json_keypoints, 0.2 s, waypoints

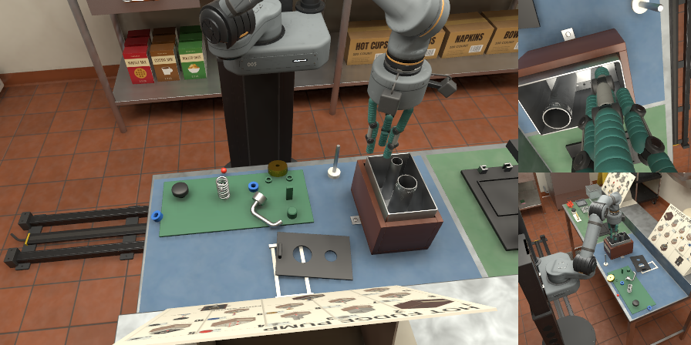R 511 223 974, 0 0 -100, -87 -49 0, 26. Base. Camera 1081 -63 1571, -66 3 -75, 8 100 -3
{"arm": {"points": [510.7, 222.6, 1093.9, 531.1, 234.4, 974.0, 490.9, 211.9, 973.8]}, "base": [0.0, 0.0, 0.000]}

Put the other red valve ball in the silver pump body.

{"arm": {"points": [492.5, 176.0, 1083.3, 511.4, 189.3, 963.3, 472.9, 164.0, 963.3]}, "base": [0.0, -0.2, 0.000]}
